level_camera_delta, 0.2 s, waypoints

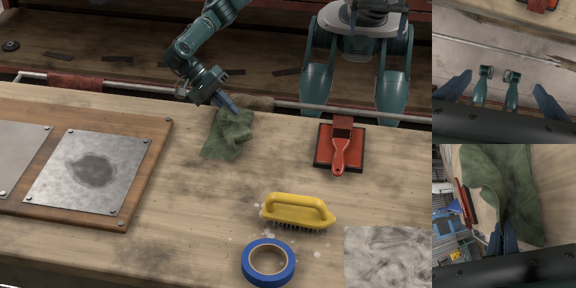R 21 1013 1294, 69 60 -40, -61 78 14, 3. L 398 844 1403, 0 100 0, -98 0 22, 110. Camera 1902, -2 66 75, 100 2 0

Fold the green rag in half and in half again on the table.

R500502504503497502497 L500500500
